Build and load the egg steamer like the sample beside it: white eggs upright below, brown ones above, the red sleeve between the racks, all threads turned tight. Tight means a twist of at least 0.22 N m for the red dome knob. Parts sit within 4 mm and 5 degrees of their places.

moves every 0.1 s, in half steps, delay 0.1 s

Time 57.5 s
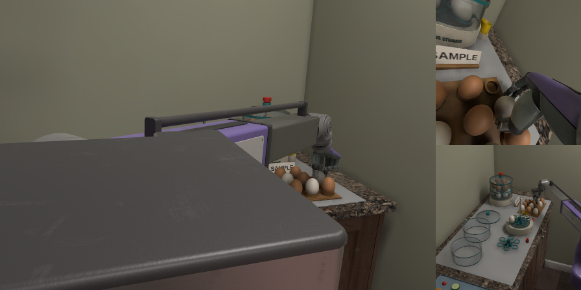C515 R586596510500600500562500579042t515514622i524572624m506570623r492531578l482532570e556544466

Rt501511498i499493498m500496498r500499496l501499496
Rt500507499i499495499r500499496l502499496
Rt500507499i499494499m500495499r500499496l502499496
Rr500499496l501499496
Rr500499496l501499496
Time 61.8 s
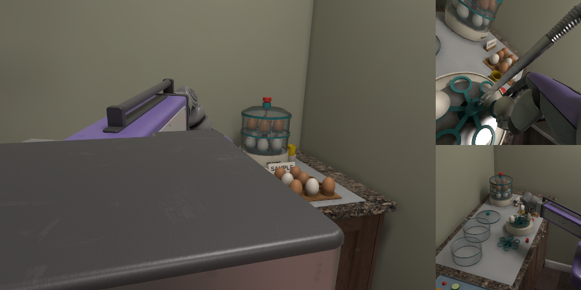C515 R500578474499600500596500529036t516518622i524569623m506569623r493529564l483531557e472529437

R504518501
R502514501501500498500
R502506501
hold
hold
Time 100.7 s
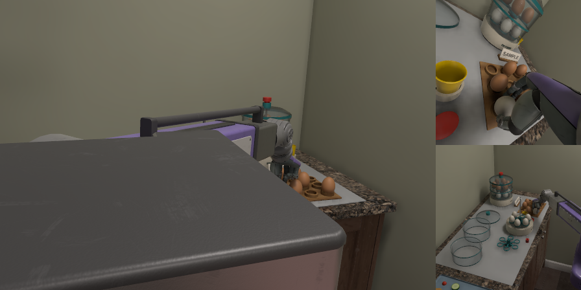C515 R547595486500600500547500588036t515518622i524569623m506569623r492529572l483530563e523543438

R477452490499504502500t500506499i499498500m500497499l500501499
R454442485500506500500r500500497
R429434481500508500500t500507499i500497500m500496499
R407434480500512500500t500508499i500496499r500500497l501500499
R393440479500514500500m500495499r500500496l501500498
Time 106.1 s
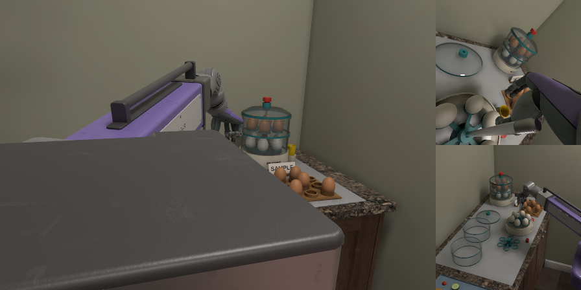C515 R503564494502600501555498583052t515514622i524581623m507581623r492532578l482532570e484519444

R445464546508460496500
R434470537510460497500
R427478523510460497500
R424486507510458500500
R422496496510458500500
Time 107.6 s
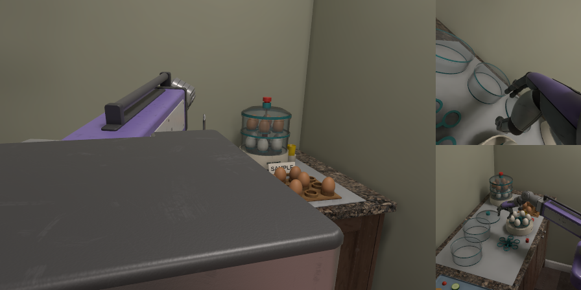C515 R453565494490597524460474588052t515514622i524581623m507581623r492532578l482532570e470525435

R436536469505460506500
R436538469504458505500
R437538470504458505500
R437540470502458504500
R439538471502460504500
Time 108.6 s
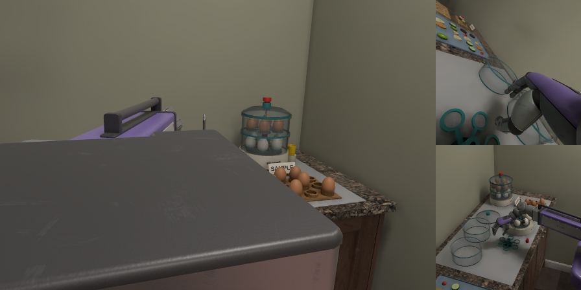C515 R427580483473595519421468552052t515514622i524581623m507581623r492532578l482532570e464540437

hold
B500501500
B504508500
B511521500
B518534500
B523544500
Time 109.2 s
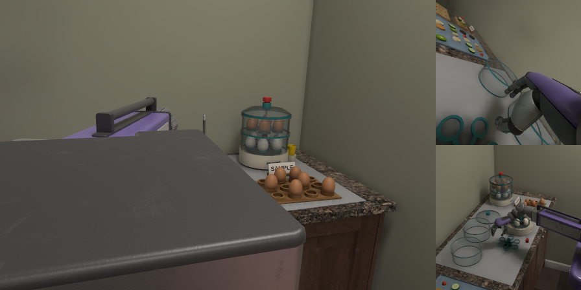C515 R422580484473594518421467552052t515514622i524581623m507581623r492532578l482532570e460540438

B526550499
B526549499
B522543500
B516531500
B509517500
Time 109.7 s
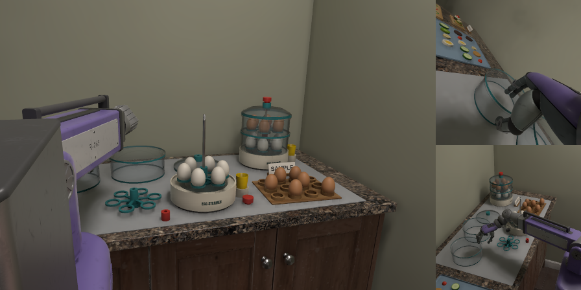C515 R394580489473595518421468552052t515514622i524581623m507581623r492532578l482532570e433540443

hold
hold
hold
hold
hold
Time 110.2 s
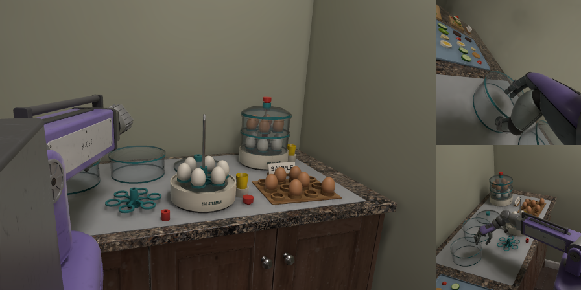C515 R392580490473595518421468552052t515514622i524581623m507581623r492532578l482532570e429540444

hold
Ri500502500m500499500
R502498501t500503500i500499500m500495500
Rt500507500i500495500m500492500
Rt500510500i500491500
Rt500509500i500491500m500494500
Ri500493500m500495500
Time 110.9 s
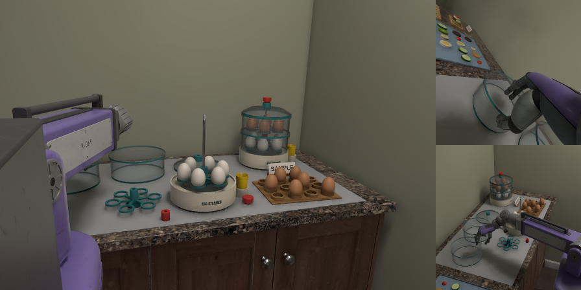C515 R392580490473595518421468552038t515522622i524575623m507574623r492532578l482532570e429540444

Rt500499499i500493499m500494499
Rt501511496i499490498m499491497r500499497l501499498
Rt500501500i500499500m499500500r499500500l500500501
Rt500506499i500498500m500498500r500499499l501500500
Rt499496502i500504501m500504502r500500501l500501502
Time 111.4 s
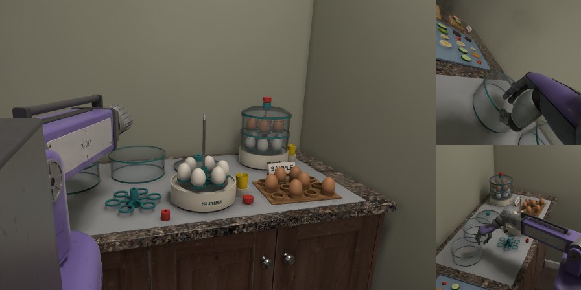C515 R392580490473595518421468552020t516530620i523565622m506565622r492531577l482532569e429540444

hold
Rt500497501m500503500
hold
R500508500
R503526500
R503540500499498502500
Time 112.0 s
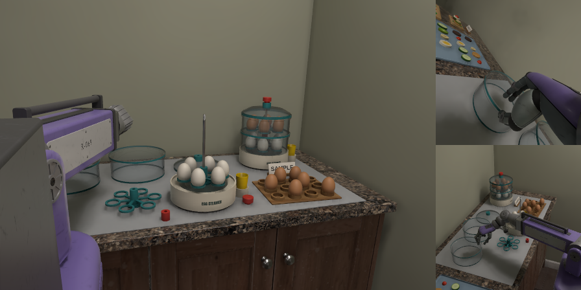C515 R392581490473595518421468552028t515526622i523569623m506569623r492531578l482533571e429541444

R503546500
R502542501
R501538498
R501526498
hold
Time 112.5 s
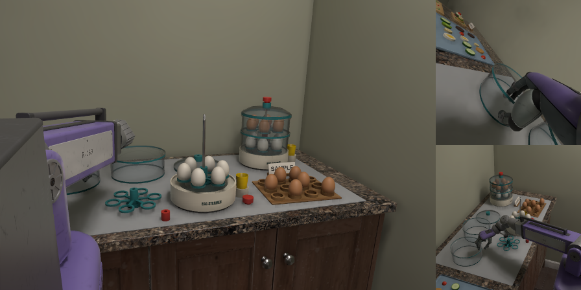C515 R392591490472594517421467552028t515526622i523569623m506569623r492531578l482533571e429549445

hold
hold
Rt501507500i498493499m498493500
Rt504526494i498484496m498488497
Rt506533487i498484496m499484494
Rt506530485i499484494m500485492
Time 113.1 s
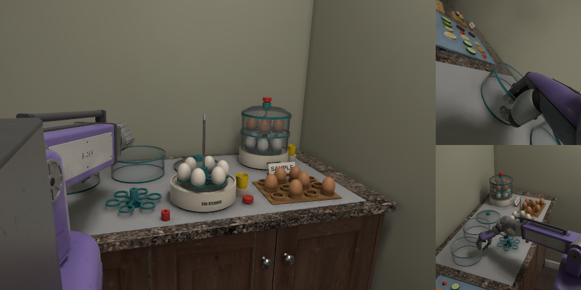C515 R392592490473595517421467552000t518544619i522558621m504558620r492531578l482533571e429550445

Rt506531478i499485494m501486492
Rt506532473m501486491
R501498498500500500500
Ri498484494
Ri498483493
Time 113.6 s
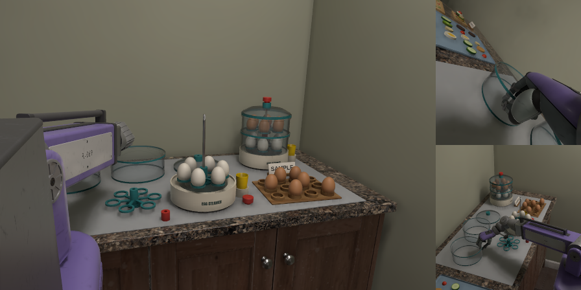C515 R392592490473595517421468552000t520547617i523559621m504555618r492531578l482533571e429550445

Rt504529475
hold
hold
hold
R501490498
R500482500
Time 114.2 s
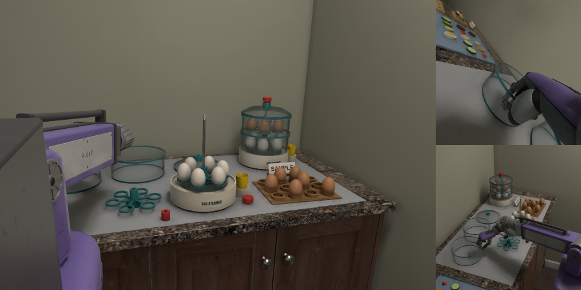C515 R392592490473595517421468552000t520547616i524558621m504554617r492531578l482533571e429550445

R500474500
R501470498
R501468498
R503470500
R501478498
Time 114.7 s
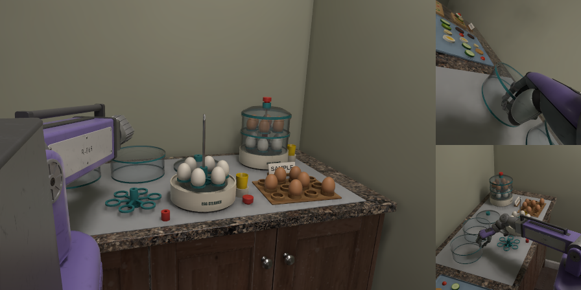C515 R392587490473595517421468552000t520547616i524558621m504554617r492531578l482533571e429546445

R501490498
hold
hold
hold
R490482500502506501500
R476466502502514501500
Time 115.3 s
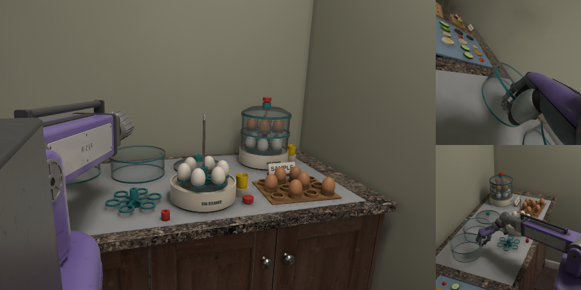C515 R392585490473595517421468552000t520547616i524558621m504554617r492531578l482533571e428543445

R466440509502524501500
R465422516502532501500
R479410527502540501500
R497410533503542502500
R518414536503544502500
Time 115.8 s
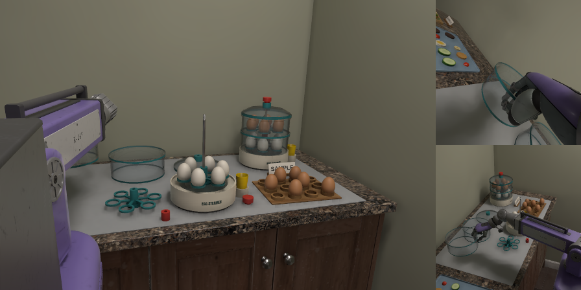C515 R386571494477595522433469567000t520547616i524558621m504554617r492531578l482533571e420533442

R535420534503544502500
R545430527502544501500
R553436523503544500500
R557442518503544500500
R562444515503544500500
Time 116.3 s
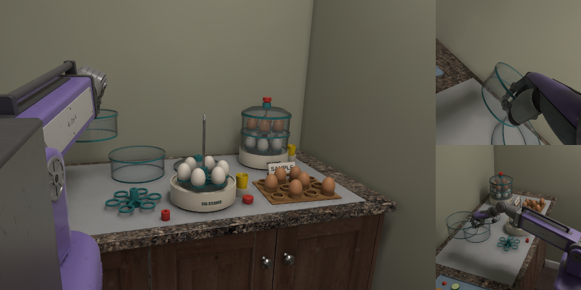C515 R394553502486595529461468586000t520547616i524558621m504554617r492531578l482533571e417519440

R564446509503544500500
R565448504501544498500
R564450499501544498500
R564450496501544498500
R564450491501544498500
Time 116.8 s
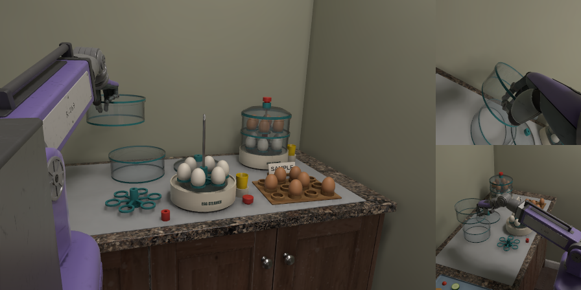C515 R409541504497595532494467594000t520547616i524558621m504554617r492531578l482533571e418509438

R564452486501544498500
R563454480501544498500
R564456476501544498500
R565460471501544498500
R566462470500544497500
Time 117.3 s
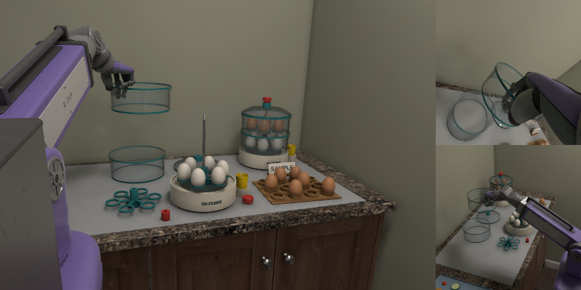C515 R424529501509594532528467590000t520547616i524558621m504554617r492531578l482533571e418500435

R570464468500544497500
R573466467500544497500
R574472466500544497500
R573478467498544499500
R571492469498544499500
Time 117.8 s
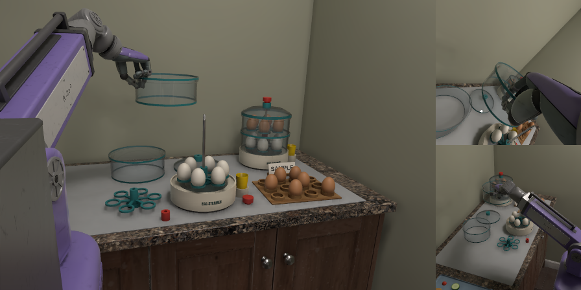C515 R440521493520594527558466575000t520547616i524558621m504554617r492531578l482533571e419493434

R569512472498544499500
R559538479500544497500
R551560486498546496500
R543582493497546498500
R535594497498544499500
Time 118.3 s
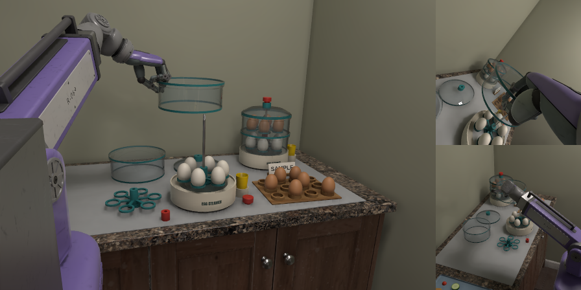C515 R455525488528594519580466549000t520547616i524558621m504554617r492531578l482533571e422497438

R530598500498544499500
R525594504498544499500
R520588507498544499500
R516586509498540499500
R511594506498530499500
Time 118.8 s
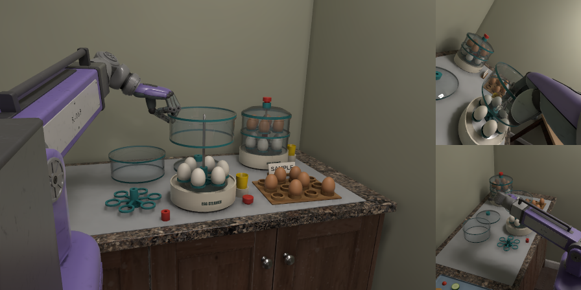C515 R463548488533594507593467517000t520547616i524558621m504554617r492531578l482533571e422514451

R506600502498516499500
R503592500498506499500
R501574498
R501554498
R500538497500500500500
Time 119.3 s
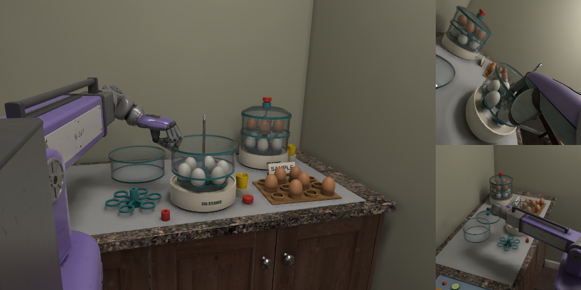C515 R464570489534594502594466504000t520547616i524558621m504554617r492531578l482533571e422532458

R500520497
hold
hold
hold
hold
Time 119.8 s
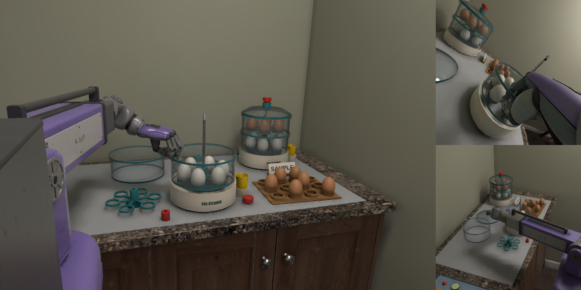C515 R464575489534594502594466504000t520547616i524558621m504554617r492531578l482533571e422537458

R503496500497500500500
R504496501496500505500
R503500500
R501504498
R501508498
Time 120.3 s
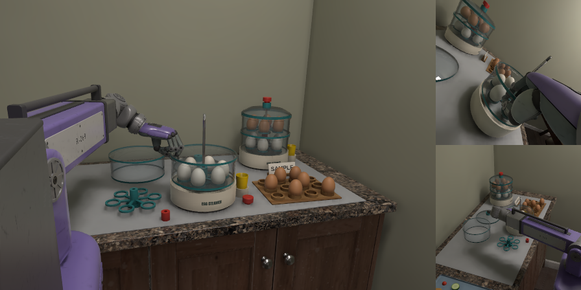C515 R464576489531595500595469505000t520547616i524558621m504554617r492531578l482533571e423536458

R501506498
R504504498
R504500498
R507500498
R507500498500500497500
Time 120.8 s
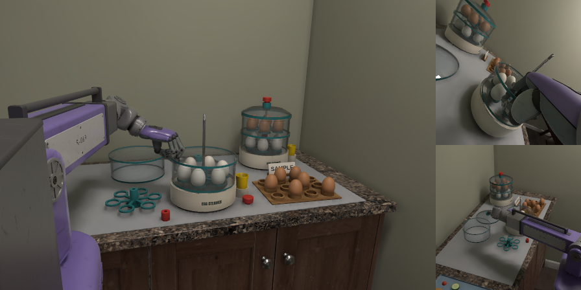C515 R465577489531595500595469505000t520547616i524558621m504554617r492531578l482533571e423537458

R505504496498500496500
R502506497498500496500
R501508498499500494500
R498508499499500494500
R498508499
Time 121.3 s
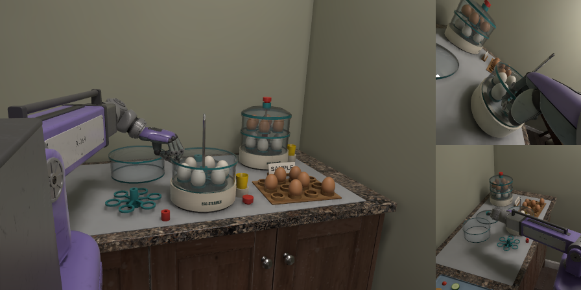C515 R465578489533594500594467505000t520546616i524558621m504554617r492531578l482533571e423539458

R498504499
hold
hold
Rt499494499i500508500m500509501
Rt497477504i498509501m500510502
Rt496474505i497510501m501510502
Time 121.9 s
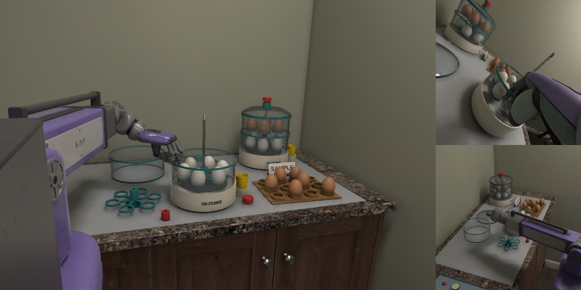C515 R465579489534594499594466505000t520545615i524561621m504557617r492531578l482533571e422540459

R501500498t497480504i499509501m500511502
Rt499496502i500500501m500504503
Rt500506501i500495500m499501502
Rt501508500i500495500m500498501
Rt501506500i500499500m500498500
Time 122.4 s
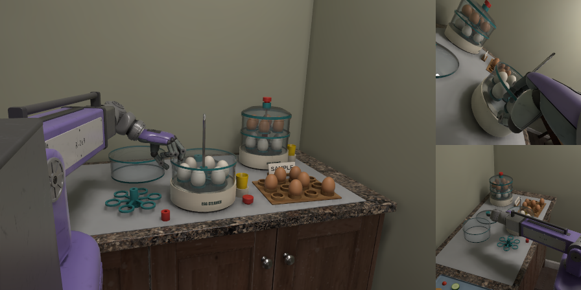C515 R465579489535594499594465505025t517527621i522566622m504567621r492531578l482533571e422540459

hold
hold
Rt500501500
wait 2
R503482500t497497501i502501500m502502501
R503462500t498501500r500500499l501500499
R503448500t499506499i501499500m502499500r500499496l501499497
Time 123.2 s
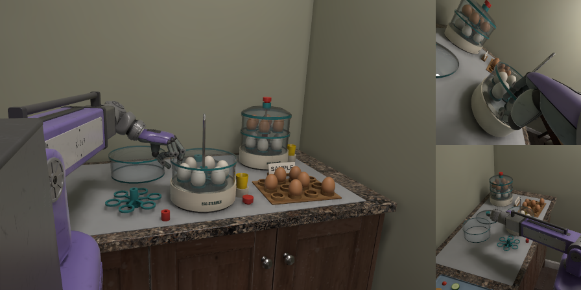C515 R465579489535594499594466505020t517531621i522566622m504566622r492531578l482533571e422540459

R504448498t500511497i499496500m501496499l502499496
R504460498t499496501i500501501m500500501r500500501l500500501
R503476500i500502501m500502501
R500502500t499491502
R498522499t500496501
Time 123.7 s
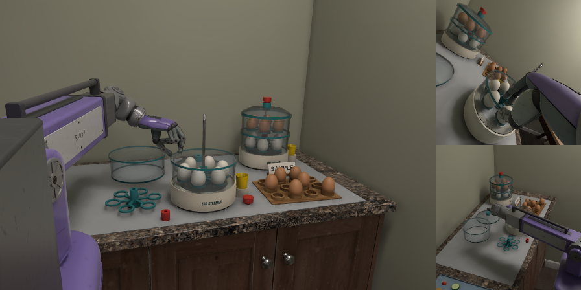C515 R465568489534594499594466505020t515531621i523567623m506566623r492531577l482532569e423532459

R500522497t500499500
R501510498
hold
hold
hold
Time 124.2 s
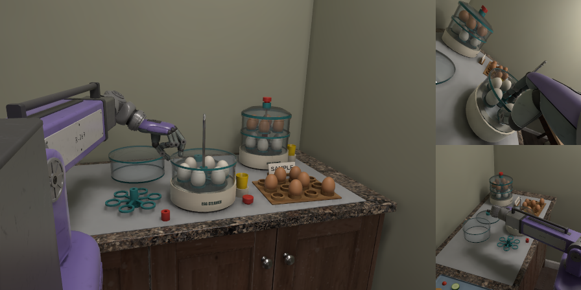C515 R465572489535594499594465505025t515528622i523567623m506567623r492531578l482532570e422534459

Rt500499501i500502500m500499500
Rt500491502i499511500m499493497
Rt500478503i497524499m499483488
Rt500469500i495530496m499478477
Rt501473498i495524495m500479474
Rt500482497i495513496m501486477
hold
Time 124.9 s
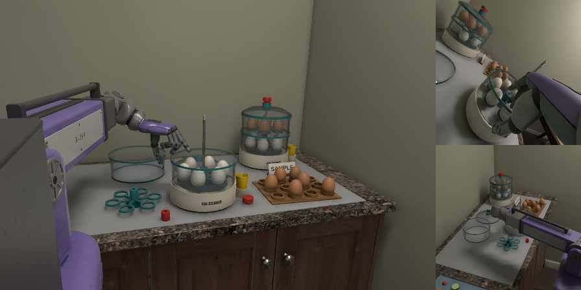C515 R465572489535594499594465505057t515498624i519598621m505544601r492531578l482532570e422534459

hold
Rm500499497
R497492488502508501500t500504500i500497501
R490482470502522501500t500507500i499494502
R485476453505532504500t500510500i499491502
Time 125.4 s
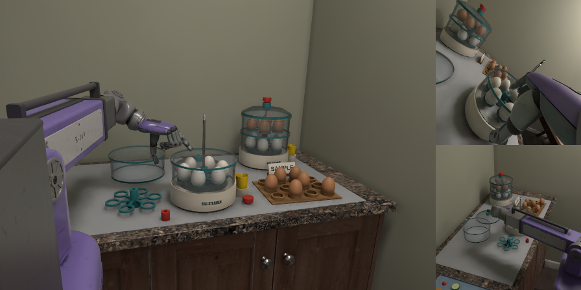C515 R465571487534594499594466502061t515492622i516601619m506536587r492531578l482532570e422534459

R482476444508538506500t500511500i500490502
R485480441511538508500t500511500i500491502
R486486439514538508500t500511500
R489492442517536508500t500510500i500494501
R490502444520536507500t500507500i500492501
